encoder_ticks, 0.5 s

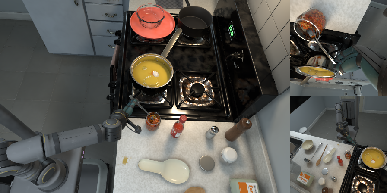R joints -62 -9 -41 113 51 51 126, 425 267 1049, 50 87 -4, -34 16 -93, 0, tips 13 34 104, 20 46 106, 5 45 105. Torso joints 432. Camera 439 -152 1833, 4 49 -87, 100 2 5
1341,1949,1579,3335,2624,2628,3479,0,13,34,104,20,46,106,5,45,105,432

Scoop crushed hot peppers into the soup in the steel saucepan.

1379,1848,1761,3424,2376,2423,3590,0,13,41,101,19,41,104,5,43,104,432
